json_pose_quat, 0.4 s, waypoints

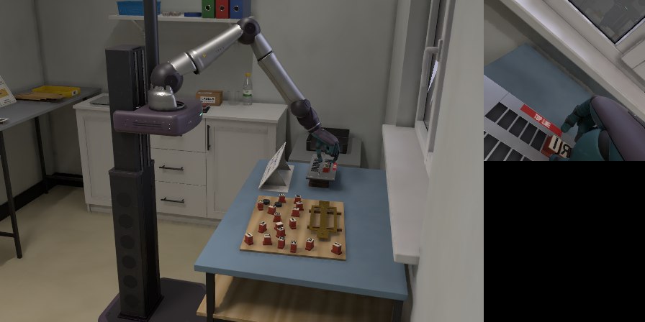R 638 211 95, 0 -1 -100, 100 1 0, 21, tips 15 22 124, 15 72 125, 7 44 68, -10 41 60, -22 40 54. Base. Camera 750 -1660 750, -22 91 -34, 97 24 1
{"arm": {"position": [0.638, 0.211, 0.095], "rotation": [0.003, 0.704, 0.710, -0.002], "gripper": 0.021, "thumb": [0.015, 0.022, 0.124], "index": [0.015, 0.072, 0.125], "middle": [0.007, 0.044, 0.068], "ring": [-0.010, 0.041, 0.060], "little": [-0.022, 0.040, 0.054]}, "base": [0.000, 0.000, 0.000]}

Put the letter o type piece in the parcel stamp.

{"arm": {"position": [0.594, 0.137, 0.149], "rotation": [0.003, 0.791, 0.612, -0.002], "thumb": [0.015, 0.021, 0.124], "middle": [0.007, 0.044, 0.073], "ring": [-0.010, 0.040, 0.065], "little": [-0.021, 0.039, 0.059]}}
